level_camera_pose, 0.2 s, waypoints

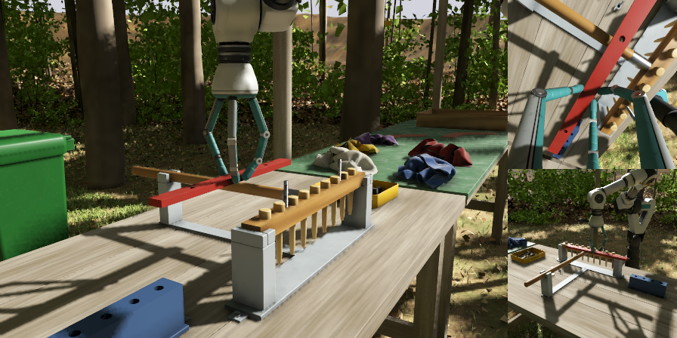R -35 188 807, -1 100 0, 83 1 -56, 27, tips 0 -26 199, 14 10 198, -14 10 198. Base. Camera 369, 0 21 98, 100 1 0
R491547452499600500583501444027t500500500i500500500m500500500 B500500500

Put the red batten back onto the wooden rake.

R511542459500600500583500444011t500514496i500491498m500490498
